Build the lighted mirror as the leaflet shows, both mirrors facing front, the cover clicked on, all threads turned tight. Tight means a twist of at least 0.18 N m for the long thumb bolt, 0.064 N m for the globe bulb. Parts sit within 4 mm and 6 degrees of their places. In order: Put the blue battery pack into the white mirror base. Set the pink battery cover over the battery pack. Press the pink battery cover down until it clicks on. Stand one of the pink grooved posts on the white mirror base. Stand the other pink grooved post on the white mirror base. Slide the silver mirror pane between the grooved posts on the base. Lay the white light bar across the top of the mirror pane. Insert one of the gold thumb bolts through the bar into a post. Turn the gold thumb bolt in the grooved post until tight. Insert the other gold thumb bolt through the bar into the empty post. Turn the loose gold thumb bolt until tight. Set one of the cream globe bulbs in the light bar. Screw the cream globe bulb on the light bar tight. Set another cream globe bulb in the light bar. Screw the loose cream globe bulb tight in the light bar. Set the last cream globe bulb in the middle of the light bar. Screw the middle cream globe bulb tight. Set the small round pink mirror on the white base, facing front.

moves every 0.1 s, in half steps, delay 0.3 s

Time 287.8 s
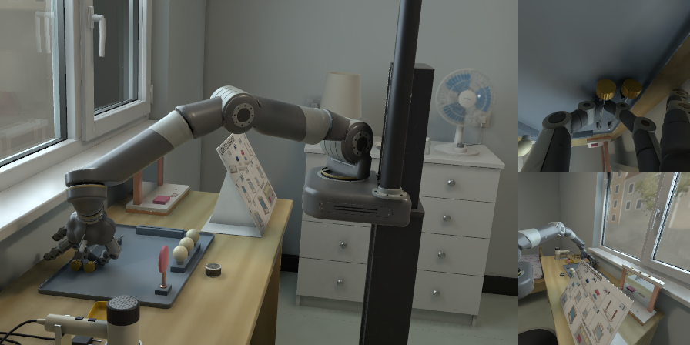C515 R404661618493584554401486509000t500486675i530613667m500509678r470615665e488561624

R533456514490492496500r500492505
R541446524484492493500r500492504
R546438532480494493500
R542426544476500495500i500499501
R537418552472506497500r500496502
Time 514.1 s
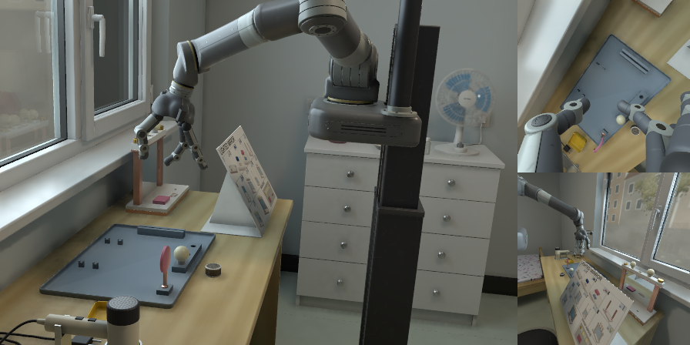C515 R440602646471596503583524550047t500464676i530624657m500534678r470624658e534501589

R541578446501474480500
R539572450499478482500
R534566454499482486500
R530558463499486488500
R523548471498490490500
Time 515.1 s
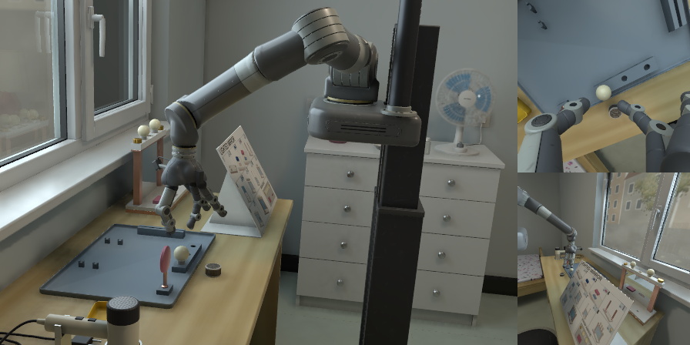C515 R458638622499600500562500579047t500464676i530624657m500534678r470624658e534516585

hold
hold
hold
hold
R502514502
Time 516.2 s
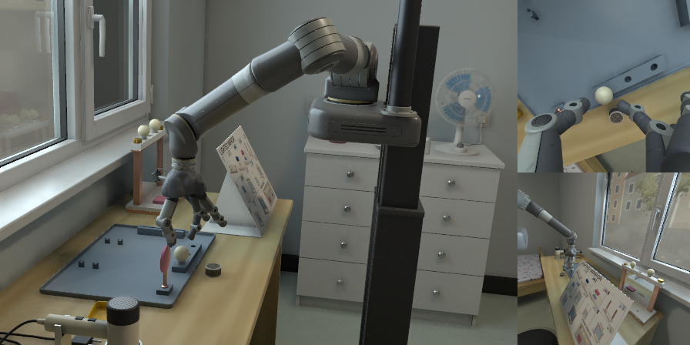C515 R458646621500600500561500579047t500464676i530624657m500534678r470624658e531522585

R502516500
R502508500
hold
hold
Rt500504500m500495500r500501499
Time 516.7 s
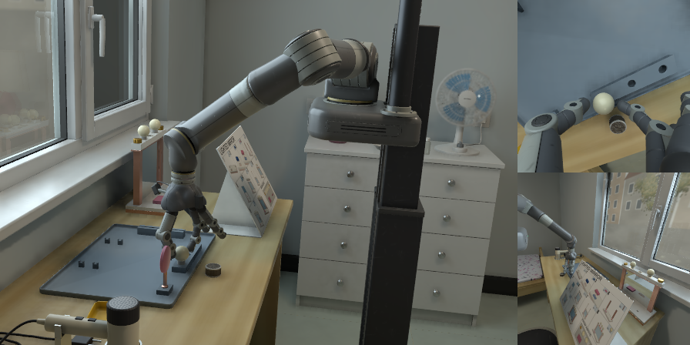C515 R458653621500600501561500579047t500464676i530624657m500534678r470624658e530526585

R500500500498502500500t500505500
Rm500495500
R498502502t500505500m500495500
Rt500505500m500495500
Rt500501500m500499500
Rt500502499i500499502m500495498r500501499
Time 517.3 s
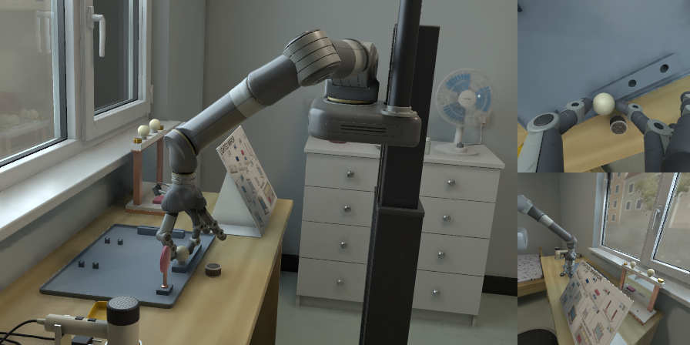C515 R458653621500600500562500578038t500468676i530624657m500529678r470623659e530526585

Rt500505498i500495505m500490496r500497502
Rt500507498i500493506m500487496r500493506
Ri500492506m500489497r500492506
R500496500t500508498i500492506r500494505
R500480500i500492506r500495504
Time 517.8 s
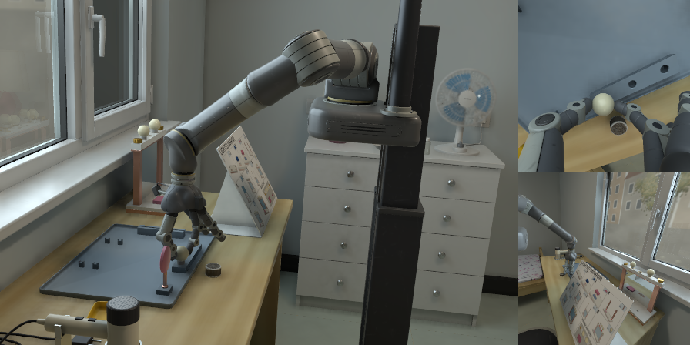C515 R458653621500600500562500578034t500469676i530621661m500527677r470617664e529526586

R500462500i500492505r500493504e510476498
R500444506500500504500i500492505r500496502e516466499
R497432514500500506500i500492505e520456499
R493422528500500510500i500492505
R488414539501500514500i500492504
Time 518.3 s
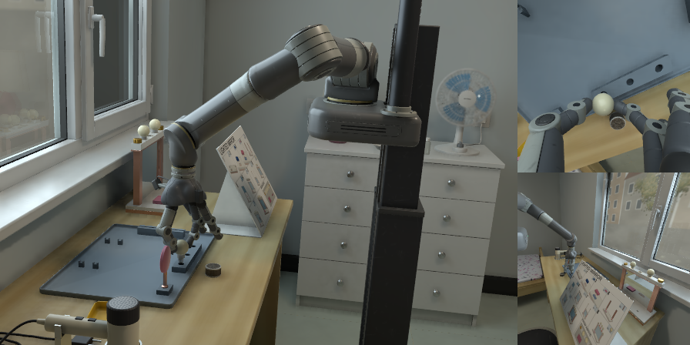C515 R458645622498600500562501578034t500469676i530608670m500527677r470604673e532520585

R488410545501500514500
R488408547501500516500i500496502
R486408549501500518500i500496502e528444509
R486408549501500518500e525450511
R488410549501500518500e525448513
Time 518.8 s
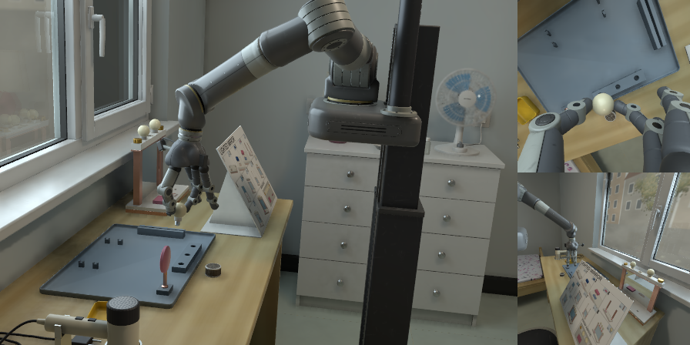C515 R455621632485599500561509579034t500469676i530598675m500527677r470602674e537503587

R488410549501500518500
R485412553503500518500
R483414557503500516500
R481420565501500514500
R476430573501500514500
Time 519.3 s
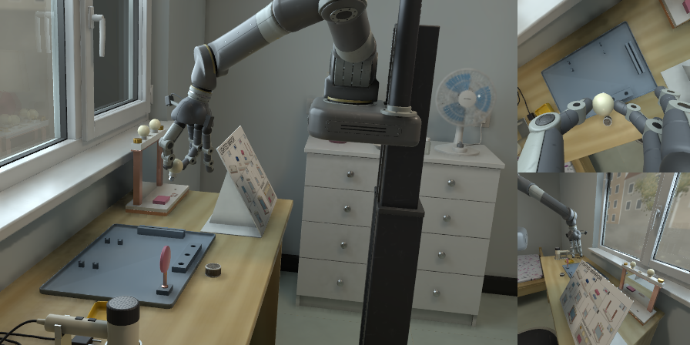C515 R451596646468595501558519579034t500469676i530595676m500527677r470602674e544488592

R474440583501502512500
R474450587500502510500e456468540
R469464593500500508500
R467474598
R469484601
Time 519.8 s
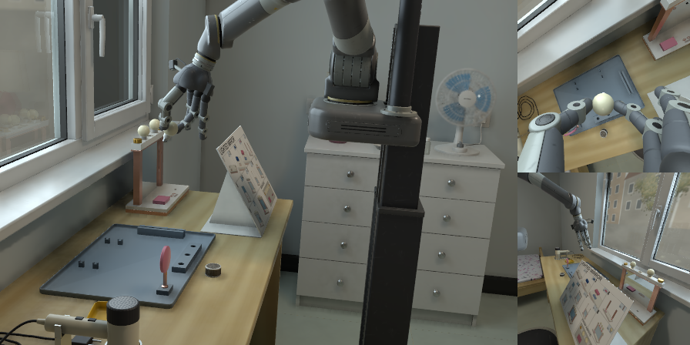C515 R444577667457590501556526579034t500469676i530595677m500527677r470602674e538476602

R469492599502500498500
R467496600502500496500
R467500600500500492500
R467500600498500490500
R467498600501502488500e422522572
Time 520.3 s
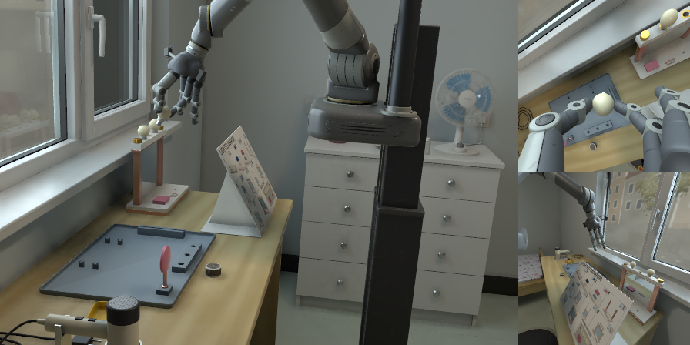C515 R435573695457590501555525579034t500470676i530595677m500527677r470602674e517470620

R467498600501500486500e422530572
R465500600501500484500
R465500602501500484500
R467500602499500482500
R467500600499500482500
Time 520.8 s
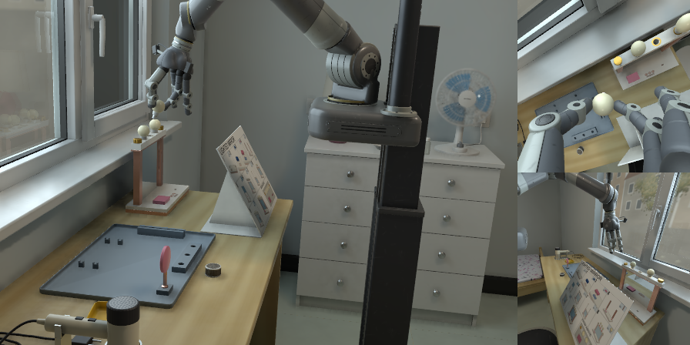C515 R426573723469595501558518579034t500470676i530595677m500527677r470602674e495476642

R465504600501500482500
R465514598501500484500e453562600
R465522594499500486500e459572604
R470536583499500486500e471570599
R477548569501500488500
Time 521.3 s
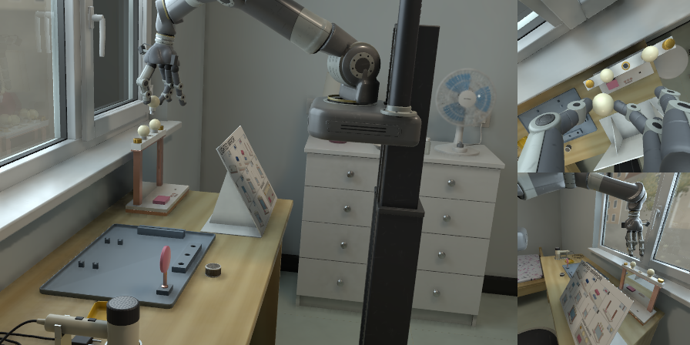C515 R417575751487599500561508579034t500470676i530595677m500527677r470602674e480489670

R484554543500500492500
R489554521502500494500
R494544508
R496532502500500498500
R500516502
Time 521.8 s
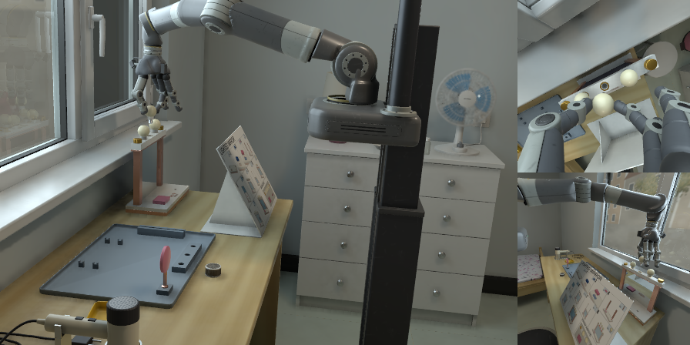C515 R412588767499600499561501579034t500470676i530595677m500527677r470602674e474507691

hold
hold
R500498498
hold
hold
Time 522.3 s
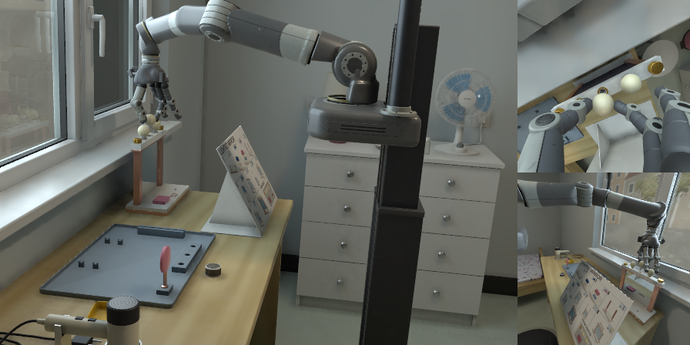C515 R412592768500600499562500579034t500470676i530595677m500527677r470602674e474510693

hold
Rm500491498r500506496
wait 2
R500502500
R498506500
R498508500
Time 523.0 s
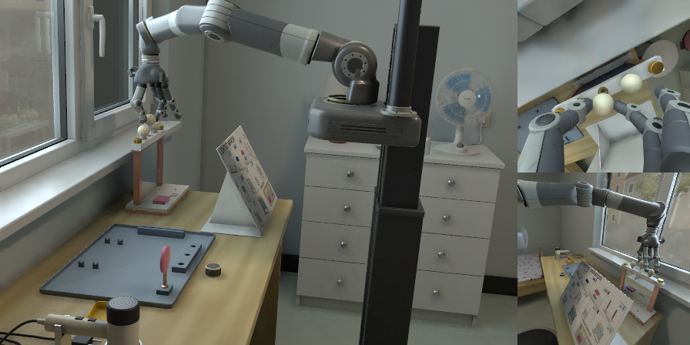C515 R412592768500600499561500579034t500470676i530595677m500527678r470603674e474510692

R500508500502500502500
R500508500
R500508500
R500510500
R500510500
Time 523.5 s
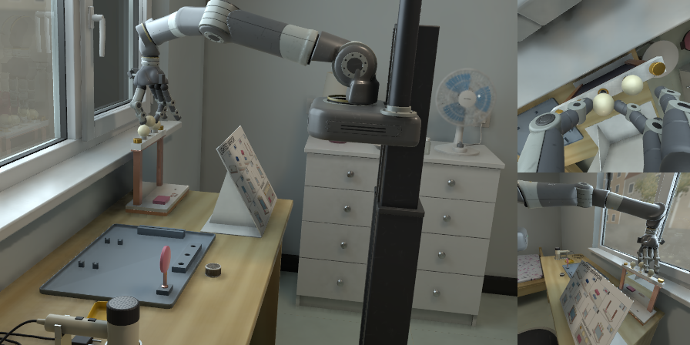C515 R412594768500600500562500579034t500470676i530595677m500527678r470603674e473510692

hold
hold
R500500500
hold
hold
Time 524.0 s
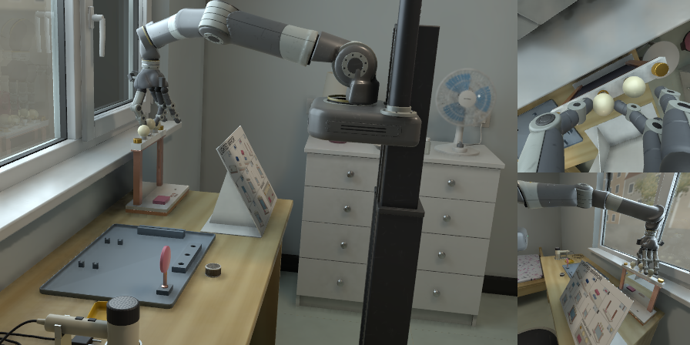C515 R411596768499600500562500579034t500470676i530595677m500527678r470603674e473511692

R500502500
R500504500
R500506498
R500506498500502500500
R498504500
R498504500500504500500t500508498m500488497
R498504500500520500500
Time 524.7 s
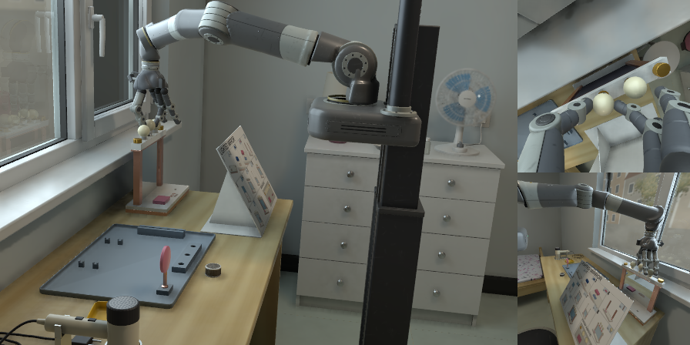C515 R411597768499600500562500578033t500471675i530595677m500528678r470603674e473512692

R498504500500542500500
R498504500500566500500e493526490
R498504500500586500500
R498504500500594500500
R500504500500594500500
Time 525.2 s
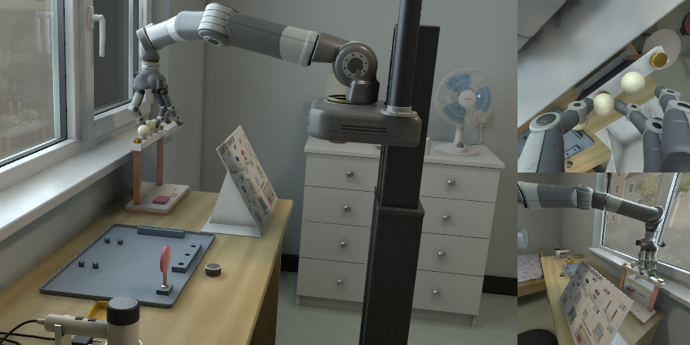C515 R411597768499600500583500556033t500471675i530595677m500528678r470603673e472515691

R500504500500594500500
R500504500500594500500e494530496
R500504500500596500500
R498504500500596500500
R500504500500594500500
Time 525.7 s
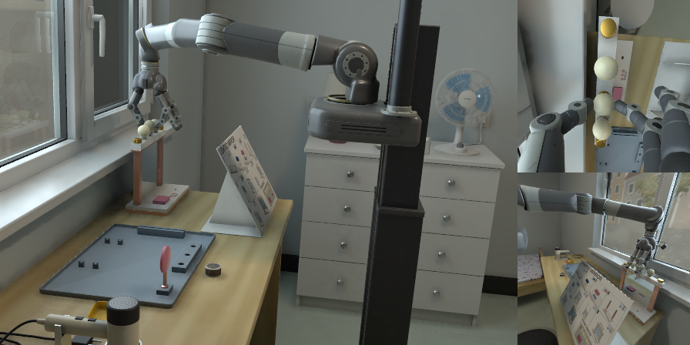C515 R411598767500600501596500470033t500471675i530595677m500528678r470603673e471521688

R500504500498590500500e498534502
R498504500498574500500
R500504500500554500500
R500504500500530500500
hold
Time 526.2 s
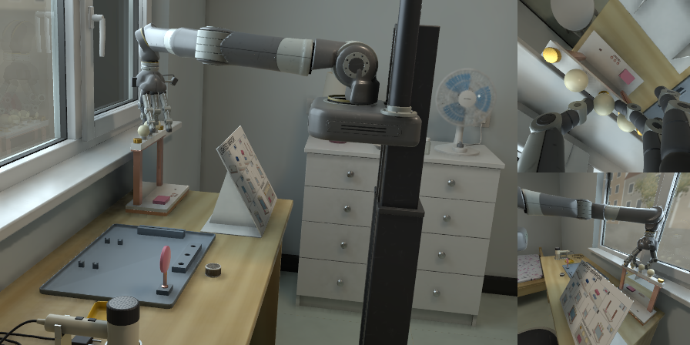C515 R411598768500600500542500409033t500471675i530595677m500528678r470603673e470529688

hold
R500502500t500505499m500491498r500504497
R500500500500498500500t500502499m500497499r500502499
R500498500t500499500m500501500r500501500
Rt500498500m500502500
R500496500500498500500t500497500m500503500
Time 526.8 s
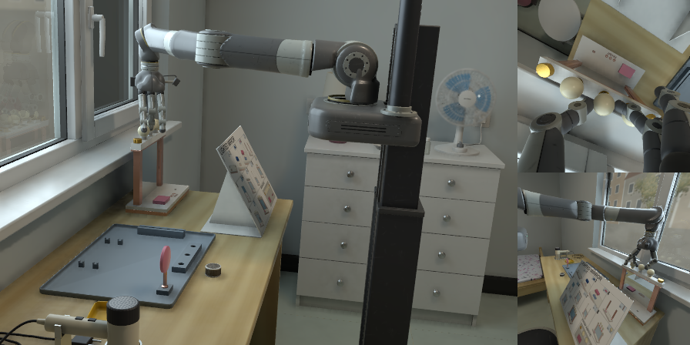C515 R411598768500600500530500405033t500471675i530595677m500528678r470602674e470529688

R500494500t500497500m500503500r500499500
R500494500i500510495r500507495
R500496500500496500500t500498500i500517491r500514490
R500498500500478500500i500521487r500516489
R500498500500454500500i500518487r500514489
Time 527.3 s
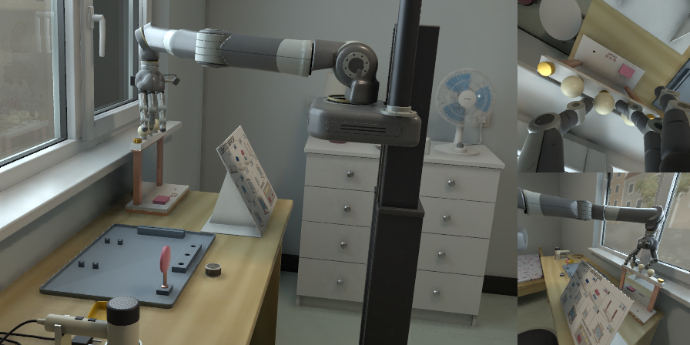C515 R411597767500600500531500405041t500468676i530595676m500532679r470602674e470529688

R500498500500428500500i500512491r500509492
R500500500500410500500i500508493r500506495
R500500500500402500500i500505496r500504497e502478504
R500500500500400500500
R500500500500400500500
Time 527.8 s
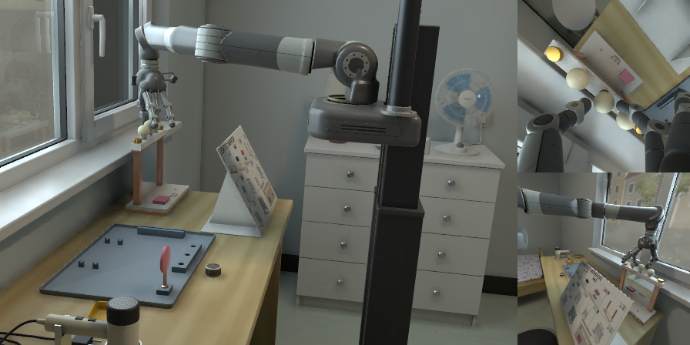C515 R411596768500600501568500427043t500466676i530621660m500533679r470621659e470524688

R500498500500400500500
R500498500500400500500e506476504
R500498500500400500500
R502500500500400500500
R500500500500400500500
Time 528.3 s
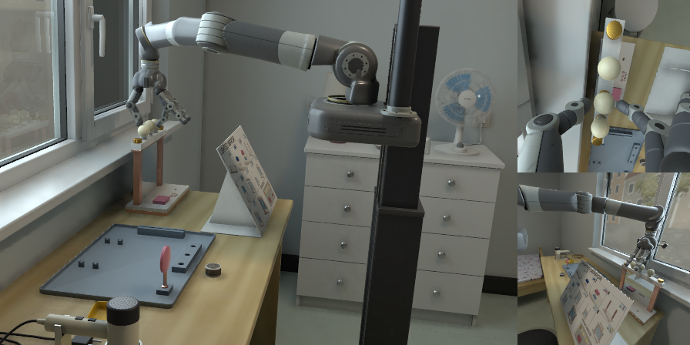C515 R411596768500600500599500515043t500466676i530625657m500533679r470625657e472516690

R500500500500400500500e508478508
R500498498500400500500
R500500498500400500500
R502500500500400500500
R500498502500400500500
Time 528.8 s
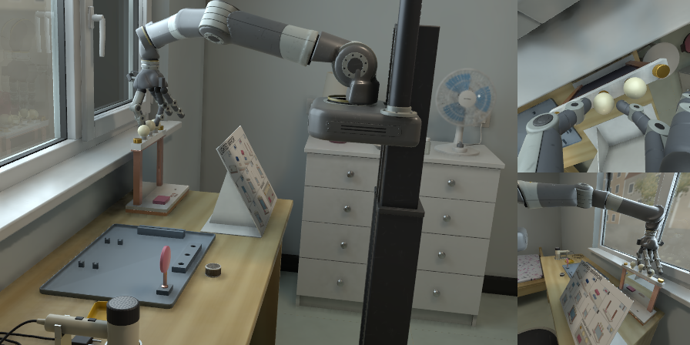C515 R411596767500600500543500590043t500466676i530625657m500533679r470625657e474509693

R500498500500400500500e509482514
R500500500500400500500
R500500500500400500500
R500498500500400500500
R500500500500404500500e509486514
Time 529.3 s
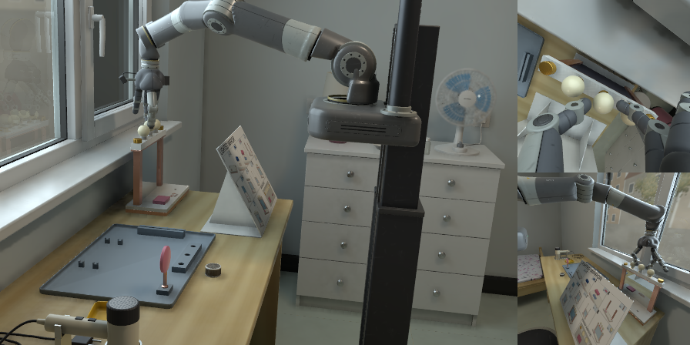C515 R411596767500600500450500586043t500466676i530625657m500533679r470625657e477503697

R500500500500422500500
R500500498500444500500
R500500500500470500500
hold
R500500500
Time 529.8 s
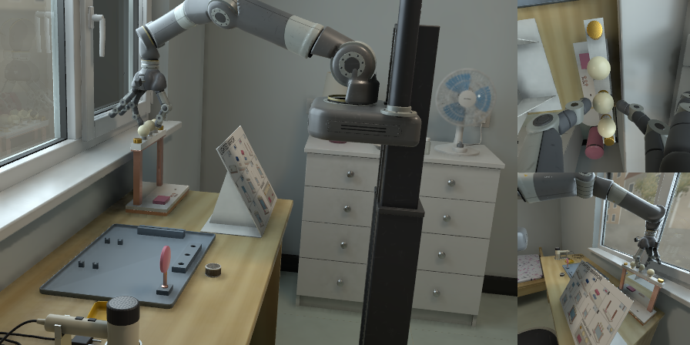C515 R411596767500600499402500519043t500466676i530625657m500533679r470625657e479499702

hold
Rt500504500m500495499
Rm500494499
R500500500500502500500t500504500
Rt500504500m500495500
Rt500504500m500496500
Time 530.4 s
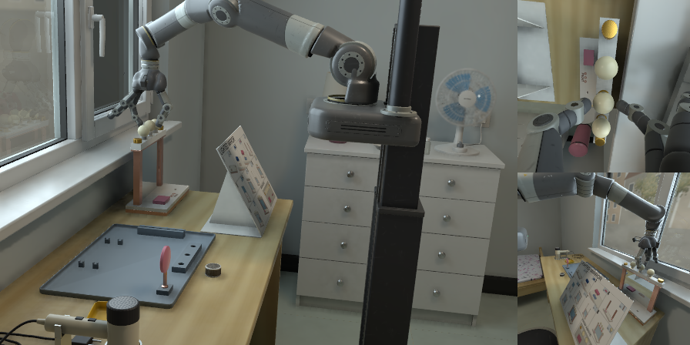C515 R411596768500600500401500510039t500468676i530625657m500530678r470625657e479499702

R500502498500502500500t500504500m500496500
R500502498500506500500t500501500m500497499
R500502500500522500500t500503499i500497502m500493498r500497502
R500502500500542500500i500494505r500494505
R500502500500568500500t500505499i500493506m500492498r500493506
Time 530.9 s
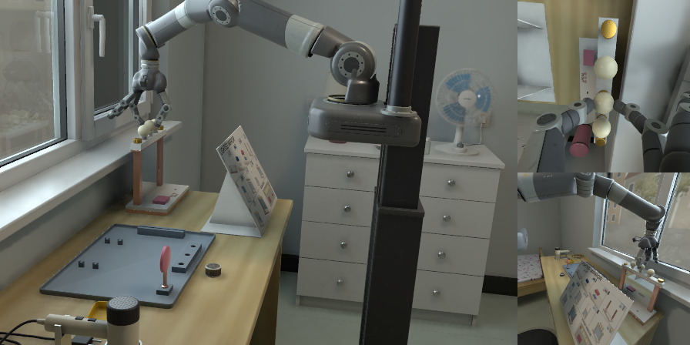C515 R411596768500600500401500513031t500472676i530625657m500526678r470625657e479499702

R500502500500590500500i500492506r500492506e487520481
R500502498500598500500i500492506r500492506
R500502498500598500500
R500502498500598500500i500494504r500494504
R500502500500598500500
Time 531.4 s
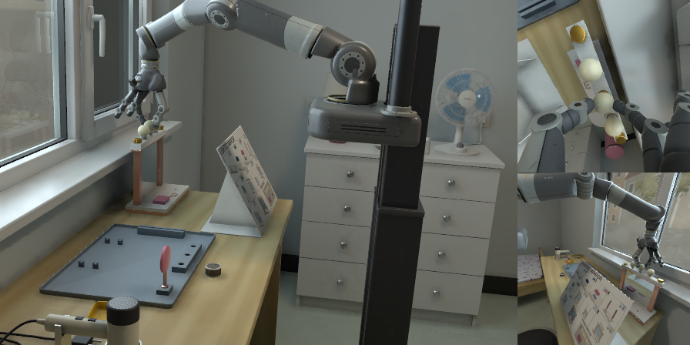C515 R411597768500600500425500567030t500472676i530615665m500525678r470615665e477503698

R500502498500598500500e489526481
R498502498500598500500i500497502r500497502
R498502500500598500500
R498502500500596502500
R500502498500596502500e489526483
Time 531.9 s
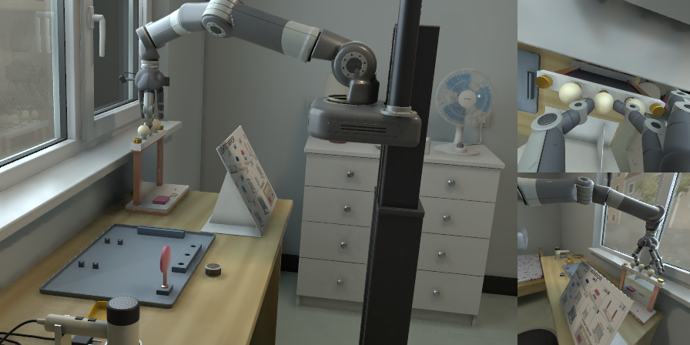C515 R411597768500600500511500599030t500472676i530609669m500525678r470609669e474509694

R498502498500598500500
R498502500500598500500
R500502500500598500500
R500502500500598500500
R498502500500598500500e494532494
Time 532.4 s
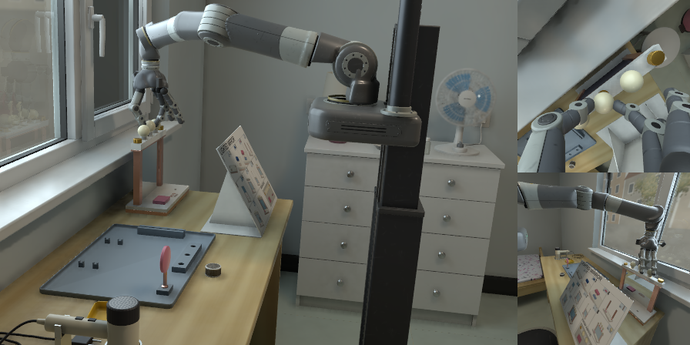C515 R411597767500600501587500550030t500473676i530607670m500526678r470607671e472515690

R498502500500598500500
R498502500500596500500
R500502500500598500500
R500502500500598500500e498528496
R498502500500598502500
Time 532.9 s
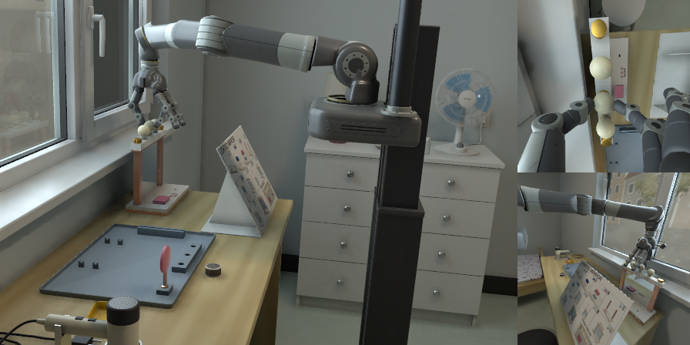C515 R411597767501600501591500458029t500473676i530607670m500526678r470607671e471523689

R498502500500594502500
R500502500500576500500
R500502500500554500500
R500502500500528500500e498514504
R500502500500508500500
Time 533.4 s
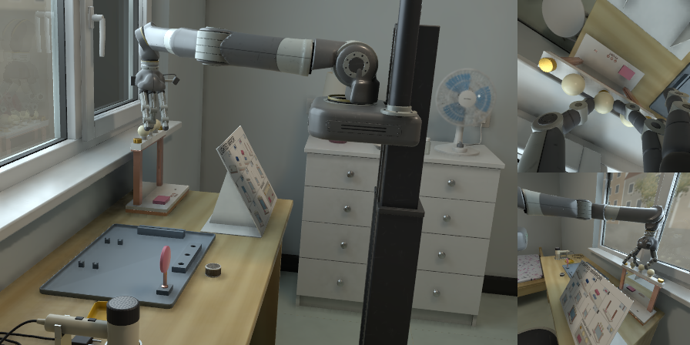C515 R411597767500600500522500403029t500473676i530607670m500525678r470607671e470529688

hold
hold
Rt500502499m500496499
R500500502t500501500m500500501
R500498500t500498500m500502500
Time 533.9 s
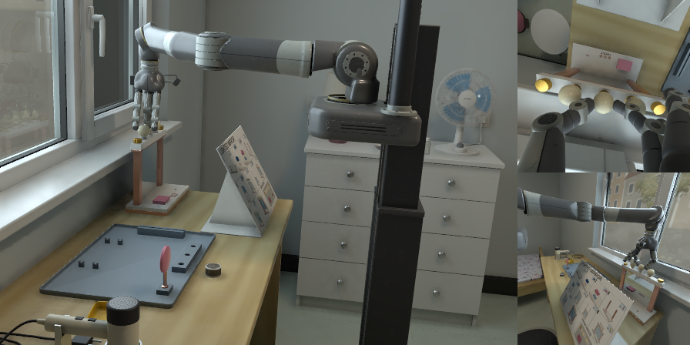C515 R411597767500600500504500400029t500472676i530607670m500525678r470607671e470531688

R500496500500494500500t500497500m500503500
R500498500500476500500t500496500m500504499
R500498500500456500500t500495500i500505497m500505500r500505497
R500498502500432500500i500511492r500511492
R500498502500412500500i500513490r500513490
R500500500500404500500i500512491r500512491e502480500
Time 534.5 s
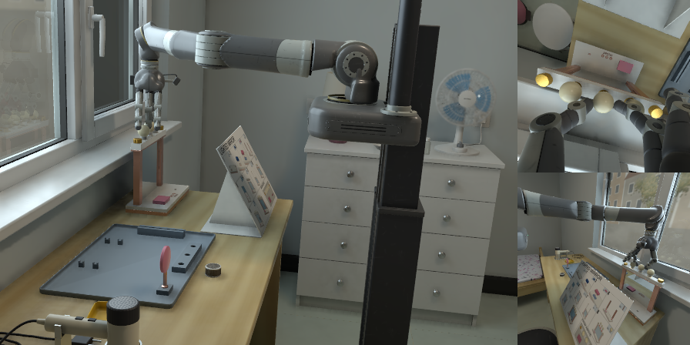C515 R411596767500600500522500402038t500468676i530608670m500530678r470608670e470529688

R500500498500402500500i500508494r500508494
R500500498500402500500i500504496r500504496
R500498502500402500500r500502498
R502498502500402500500i500502498
R500498500500402500500i500503497e504478504
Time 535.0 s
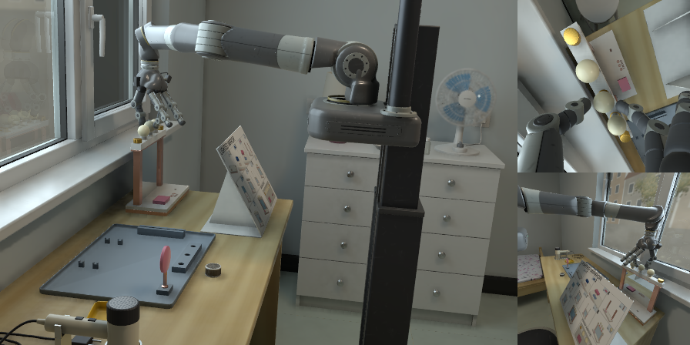C515 R411596767500600500590500457042t500466676i530623658m500532678r470623658e471522688

R500500498500402500500i500503497r500505496
R500500498500404500500i500505496
R502500500500404500500i500503497r500502498
R500498502500402500500
R500498500500402500500i500505496e508480508
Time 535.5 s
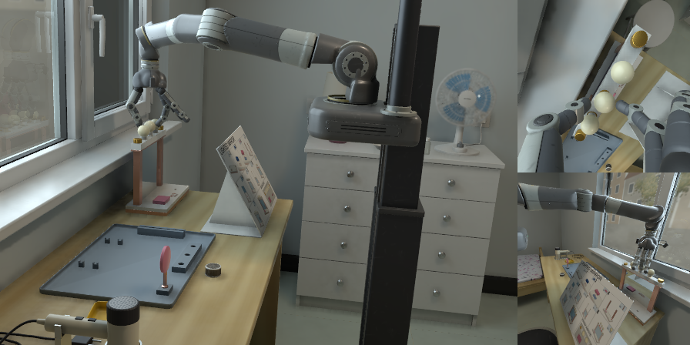C515 R411596767500600500587500548042t500466676i530620661m500532678r470624657e472514691

R500500500500402500500i500503497
R500500500500402500500
R500498500500402500500i500505496
R500498500500402500500i500503497
R502500500500404500500e507484512
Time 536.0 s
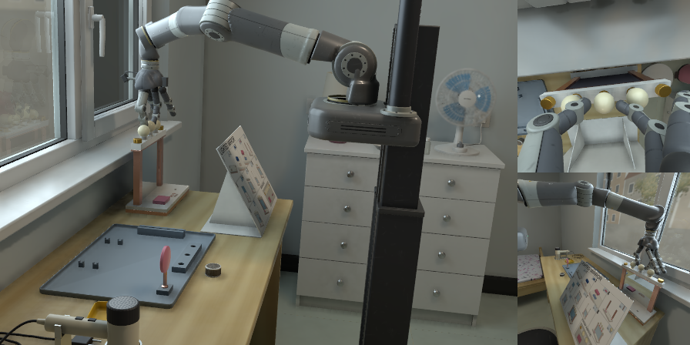C515 R411596768500600500511500599042t500466676i530620662m500532678r470625657e474508694

R500500500500404500500i500505496
R500500500500402500500i500503497
R500498500500402500500
R500500500500406500500i500505496
R500500500500424500500i500505496
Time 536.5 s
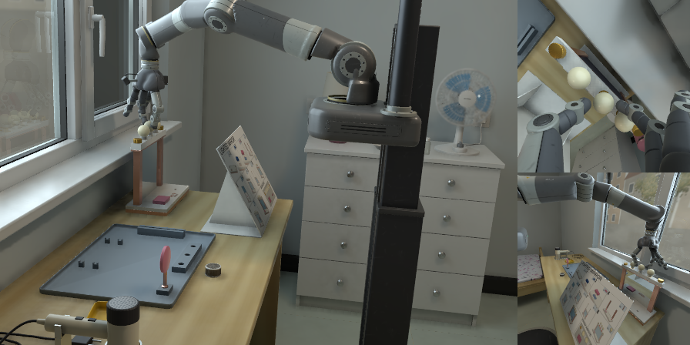C515 R411596768500600500426500567042t500466676i530621661m500532678r470625657e477502699

R500500500500446500500
R502498500500472500500i500503497
hold
R500500500
Ri500501499
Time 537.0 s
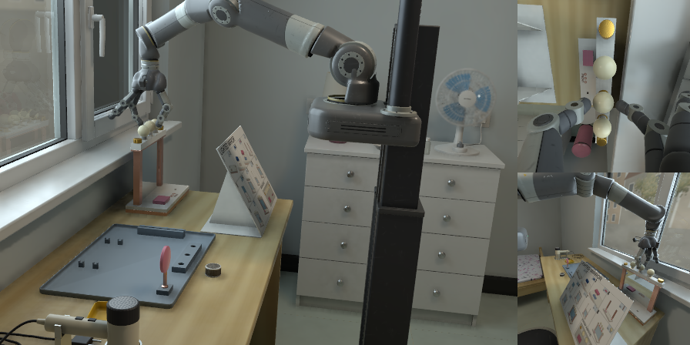C515 R411596767500600500401500511042t500466676i530623658m500532678r470625657e480499702

hold
hold
Rt500506500m500495500
hold
R500502500m500495500
R500502500500502500500t500506500m500495500
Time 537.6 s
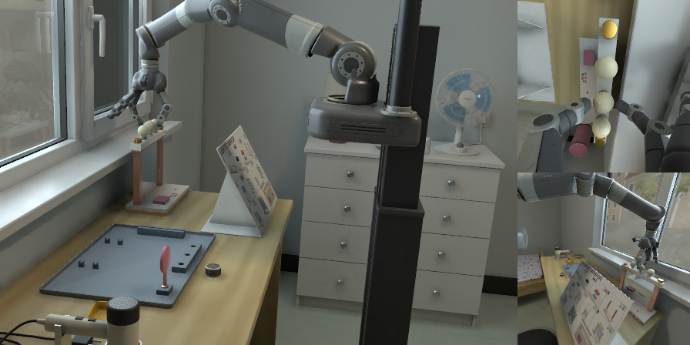C515 R411596767500600500401500511041t500466676i530624657m500531678r470625657e480499702

Rt500505500m500495500
R500500500500504500500t500501500m500495500
R500500500500522500500t500503499i500499501m500496499r500499501e495508490
R500502500500544500500t500505498i500494505m500492497r500494505
R500502498500570500500i500493506r500493506
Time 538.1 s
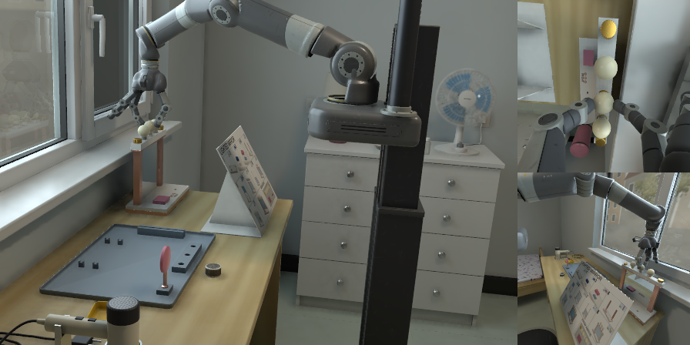C515 R411596768500600500401500513029t500472676i530624657m500525679r470625657e479499702

R500500500500590500500t500507498i500492506m500491497r500493506
R500500500500596500500i500492506r500492506
R500500498500596500500i500492506r500493505
R500500498500598500500i500492505e487522479
R500500500500598500500i500494504r500495503
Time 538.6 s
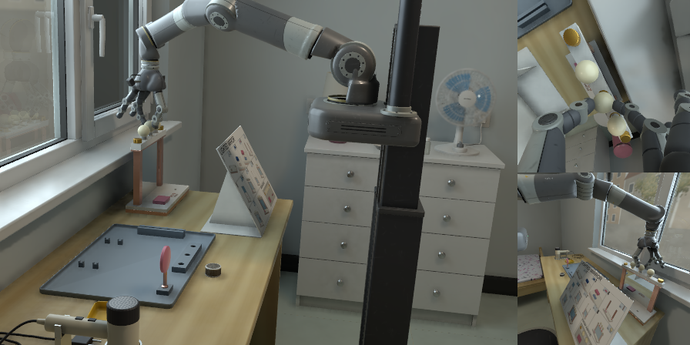C515 R411597768500600500432500573028t500473676i530616664m500524678r470616664e477503698

R500502500500598500500i500496503r500495503
R500500500500598500500r500495503
R500502500500596500500e491526484
R498502498500596500500
R498500498500598500500i500501499
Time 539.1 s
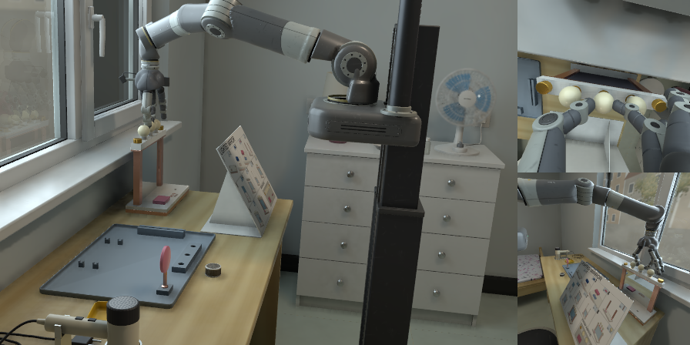C515 R411597768500600500520500598027t500473676i530608670m500525678r470608669e474508694

R500502500500598500500
R500502500500598500500e493530488
R500500500500598500500t500505499i500499501
R500502500500598500500
R500502500500598500500
